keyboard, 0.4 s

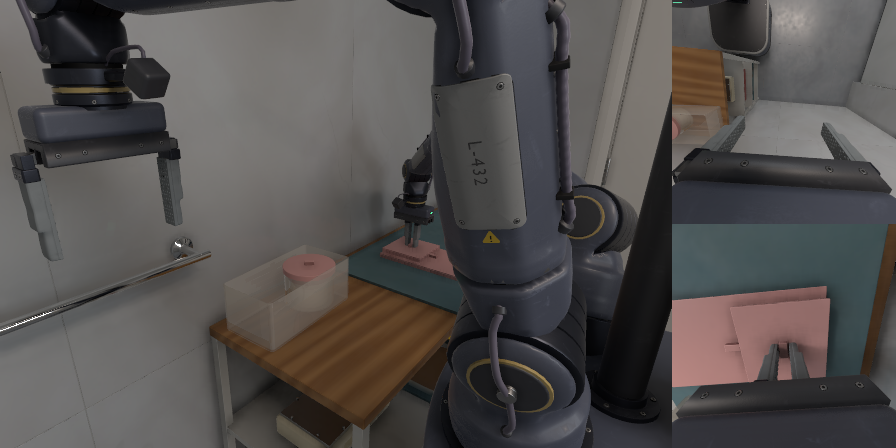R 234 484 1182, 0 100 0, -78 0 63, 15. L -220 147 394, 0 100 0, -63 0 -78, 110. Base. Camera 534, 0 34 94, 100 0 0

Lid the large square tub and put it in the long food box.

R> d1 r15 x15
